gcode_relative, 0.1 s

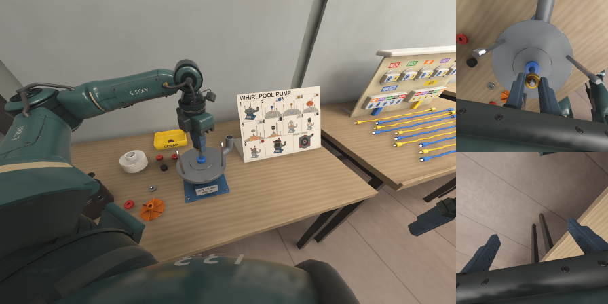R 383 -279 205, 0 0 -100, 0 100 0, 110. L 395 305 197, 0 0 -100, -26 -97 0, 23. Base. Head 29 41. Camera 103 40 507, 66 36 -66, 48 -88 0

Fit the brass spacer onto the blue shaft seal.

T2 G91 G1 X-0.4 Y-0.1 Z-11.5 A0.0 B0.0 C0.0 S10.1
